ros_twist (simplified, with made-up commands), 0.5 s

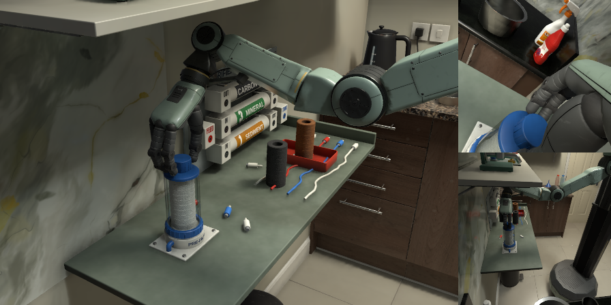R 772 -129 205, 0 -1 -100, 50 87 -1, 50, tips 20 21 149, 31 91 150, 8 91 150, -13 48 80. Camera 511 745 646, 16 -89 -42, -98 -17 0

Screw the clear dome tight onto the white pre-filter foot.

twist: {linear: {x: 0.002, y: -0.001, z: 0.001}, angular: {x: 0.00, y: 0.00, z: -0.03}}
gripper: {position: 0.036}
thumb: {thumb_x: 0.000, thumb_y: 0.014, thumb_z: 0.000}
index: {index_x: 0.000, index_y: -0.017, index_z: 0.000}
middle: {middle_x: 0.000, middle_y: -0.018, middle_z: 0.000}
ring: {ring_x: 0.000, ring_y: 0.000, ring_z: 0.000}
